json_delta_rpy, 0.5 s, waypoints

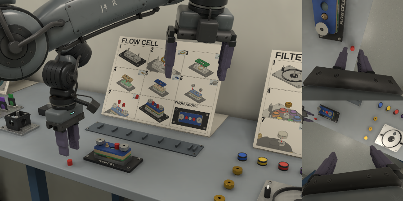R 398 -149 321, -6 21 -98, 97 -22 -10, 94. L 153 132 54, 0 0 -100, -72 -69 0, 31. Base. Camera 124 -771 521, 26 90 -36, 96 -29 -3

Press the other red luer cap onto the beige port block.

{"right": {"position": {"x": 0.0, "y": 0.1, "z": -0.1}}, "left": {"position": {"x": 0.7, "y": -1.0, "z": -32.3}, "rotation": {"roll": 0.1, "pitch": 0.0, "yaw": 0.0}, "grip": 0.00}, "base": {"forward": -0.1, "left": 0.1, "turn_left": 0.0}}
